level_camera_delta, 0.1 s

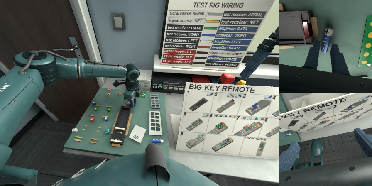R 346 150 228, -1 100 1, 99 1 -12, 110. L -36 450 392, 0 100 -1, 38 1 92, 23. Base. Camera 496, 0 68 73, 100 0 0

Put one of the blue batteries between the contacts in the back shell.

L500503500 B500500500
